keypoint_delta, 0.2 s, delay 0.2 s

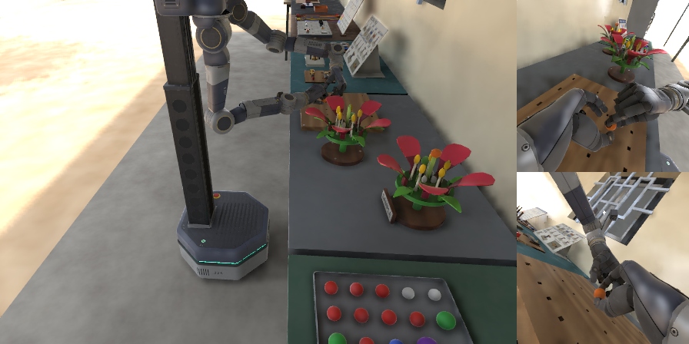R 286 603 1403, 63 64 44, 51 -77 40, 5, tips 15 33 124, 15 61 126, 6 45 64, -10 42 57, -22 41 52. L 307 590 1417, -58 70 -42, -60 -2 80, 38, tips 15 -20 124, 24 -74 125, 6 -73 125, -10 -40 66, -21 -39 60. Base. Camera 1519, -1 58 81, 100 2 0

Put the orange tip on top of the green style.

R500500500502496502497504498t501508498i501490497m500500500r500500500l500500500 L495504497503500496498500503t500500500i500500500m501500500r500500499l501500499
